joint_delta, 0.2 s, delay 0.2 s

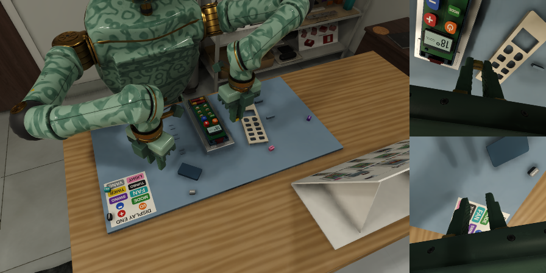R joints 115 28 -74 92 -138 136 72, 586 -130 884, 0 1 -100, 86 52 1, 26. L joints 143 34 -108 106 -97 100 -139, 533 139 888, 1 0 -100, -9 100 0, 15. Torso joints 109. Base. Camera 989 -180 1468, -57 27 -78, 42 91 0

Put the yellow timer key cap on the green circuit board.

R523603467402495482604500 L507428567617543463640493 T498 B500500500
